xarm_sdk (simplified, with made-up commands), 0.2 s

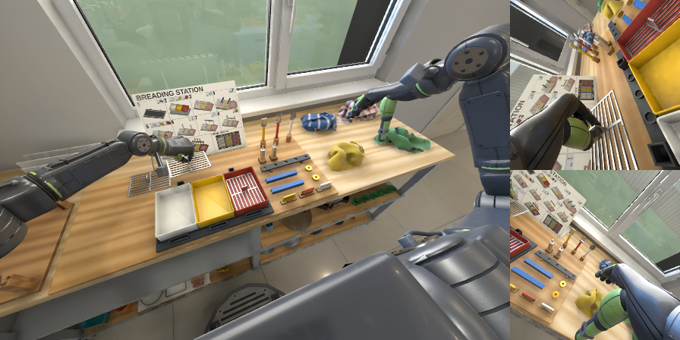R 373 -464 1093, 0 0 -100, 100 0 0, 96, tips 15 -12 123, 21 106 124, 4 106 125, -13 107 122, -28 104 102. L 643 54 887, 36 3 -93, -29 95 -9, 0, tips 14 -39 124, 17 -51 125, 7 -44 71, -10 -40 63, -21 -39 57. Base. Camera 96 -29 1369, 62 -23 -75, -35 -94 0
right.set_servo_cartesian([373.4, -464.4, 1093.5, -179.9, -0.1, 90.0])
right.set_gripper_position(850)
right.move_thumb(15.0, -12.0, 123.1)
right.move_index(21.1, 105.6, 124.2)
right.move_middle(4.0, 106.3, 125.3)
right.move_ring(-12.5, 106.7, 121.6)
right.move_little(-28.1, 104.3, 102.2)
left.set_servo_cartesian([642.6, 54.0, 887.3, -174.7, 20.2, -161.0])
left.set_gripper_position(0)
left.move_thumb(14.1, -39.2, 123.6)
left.move_index(16.9, -50.8, 125.3)
left.move_middle(6.5, -43.9, 71.2)
left.move_ring(-10.0, -40.5, 63.1)
left.move_little(-21.3, -39.3, 57.1)
base.move(0.0, 0.0, 0.0)

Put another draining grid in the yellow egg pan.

right.set_servo_cartesian([373.5, -464.8, 1093.2, -179.9, -0.2, 90.0])
left.set_servo_cartesian([629.0, 49.8, 917.2, -174.8, 20.2, -150.5])
left.move_thumb(21.1, -75.2, 103.6)
left.move_index(24.8, -16.2, 103.3)
left.move_middle(6.5, -43.9, 68.9)
left.move_ring(-10.0, -40.5, 60.9)
left.move_little(-20.3, -40.3, 55.1)
base.move(0.0, -0.1, 0.0)
